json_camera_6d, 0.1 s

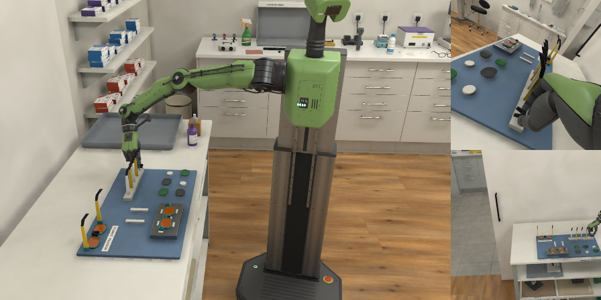R -365 59 1733, 17 89 41, -4 43 -90, 3, tips 15 33 124, 16 59 126, 6 44 64, -10 42 56. Base. Camera 915, 1 -89 -46
{"arm": {"position": [-0.365, 0.059, 1.733], "rotation": [0.984, -0.136, -0.113, -0.045, 0.427, -0.903], "gripper": 0.003, "thumb": [0.015, 0.033, 0.124], "index": [0.016, 0.059, 0.126], "middle": [0.006, 0.044, 0.064], "ring": [-0.010, 0.042, 0.056]}, "base": [0.000, 0.000, 0.000]}

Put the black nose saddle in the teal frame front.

{"arm": {"position": [-0.380, 0.043, 1.722], "rotation": [0.983, -0.123, -0.140, -0.071, 0.448, -0.891], "gripper": 0.001, "thumb": [0.015, 0.039, 0.123], "index": [0.017, 0.053, 0.124], "middle": [0.006, 0.044, 0.065], "ring": [-0.010, 0.042, 0.058]}, "base": [0.000, 0.000, 0.000]}
